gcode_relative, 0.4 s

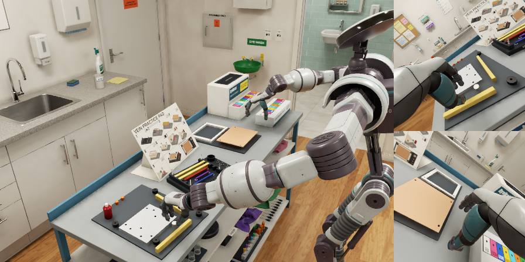R 631 -272 132, 0 0 -100, 100 -1 0, 100, tips 22 -2 153, 30 119 155, 6 119 154. L 552 755 99, 22 -3 -97, -97 11 -23, 26, tips 21 -34 153, 34 -81 155, 9 -82 154. Base. Camera -117 1633 1023, 48 -76 -44, -85 -52 -3

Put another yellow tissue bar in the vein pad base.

T1 G91 G1 X0.0 Y0.0 Z0.0 A0.0 B0.0 C0.0 S100.1
T2 G91 G1 X-2.8 Y7.1 Z-30.5 A0.1 B0.2 C0.4 S26.1
